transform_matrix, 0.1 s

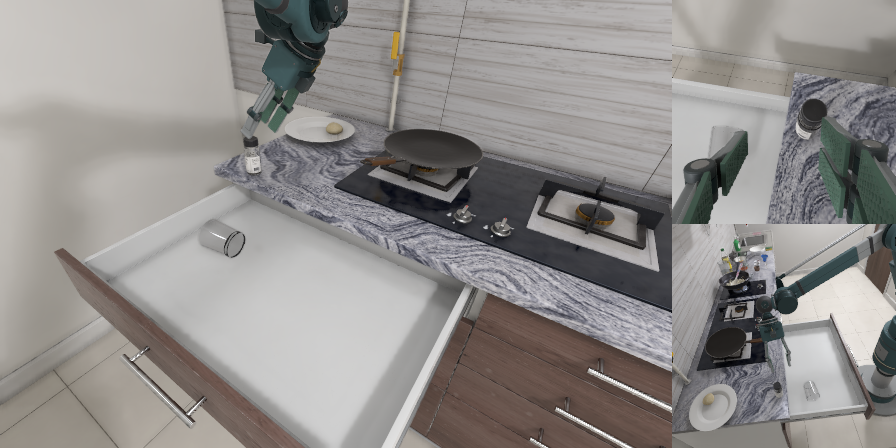R 922 229 1070, -6 56 -83, 100 7 -2, 76. Camera 304 -317 1359, 71 38 -59, 49 -87 3
matrix: -0.051 0.997 -0.057 0.922 0.827 0.074 0.558 0.229 0.560 -0.019 -0.828 1.070; gripper: 0.076

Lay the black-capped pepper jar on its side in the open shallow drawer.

matrix: -0.051 0.997 -0.058 0.953 0.719 0.077 0.691 0.219 0.693 -0.007 -0.721 1.047
